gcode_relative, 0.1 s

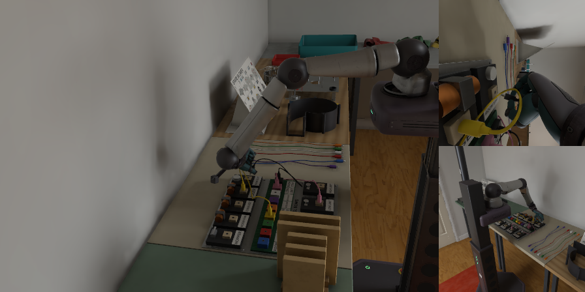R 551 -7 63, -59 -42 -69, 50 -86 11, 2, tips 17 34 107, 18 57 109, 6 44 64, -10 43 57, -21 41 52. Base. Camera 279 1360 885, 25 -85 -46, -97 -25 -6

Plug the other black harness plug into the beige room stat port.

G91 G1 X3.0 Y2.0 Z-4.1 A0.0 B0.0 C0.0 S0.0
